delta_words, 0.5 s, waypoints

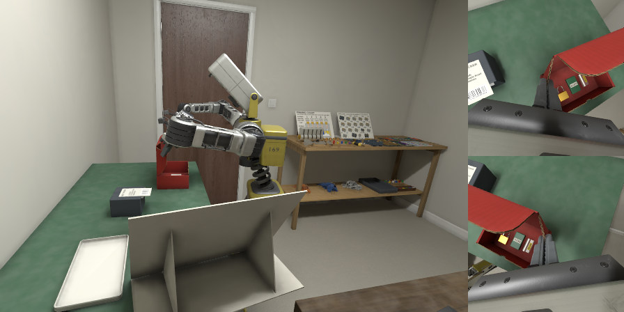R -351 333 1381, -38 84 -39, -72 0 69, 2. L -302 332 1124, -50 83 24, 43 0 90, 2. Base. Camera 517, 2 28 96, 100 -6 0

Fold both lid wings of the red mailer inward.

R right 13 near 22 cw 33 close 2 L right 3 down 1 away 25 ccw 33 tipright 1 close 2 B500500500
